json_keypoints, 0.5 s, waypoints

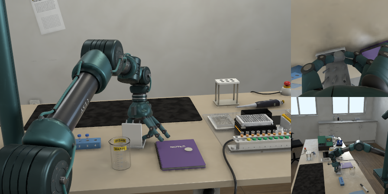R 270 649 17, -3 -26 -96, 91 -41 8, 25, tips 0 -23 129, 35 103 129, 12 20 131, -12 20 131, -35 100 132. Camera 210 -661 619, 6 95 -31, 100 -8 -3
{"arm": {"points": [273.7, 680.3, 132.3, 249.2, 657.9, 14.8, 290.3, 639.3, 18.5], "thumb": [0.0, -23.2, 128.5], "index": [34.5, 102.8, 128.8], "middle": [11.5, 20.2, 130.8], "ring": [-11.5, 20.2, 130.8], "little": [-34.5, 99.6, 131.9]}}

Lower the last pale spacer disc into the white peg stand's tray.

{"arm": {"points": [319.6, 676.6, 169.0, 295.0, 654.2, 51.5, 336.2, 635.6, 55.2], "thumb": [0.0, -23.7, 128.6], "index": [34.5, 102.0, 129.2], "middle": [11.5, 20.8, 130.7], "ring": [-11.5, 20.8, 130.7], "little": [-34.5, 102.2, 129.5]}}
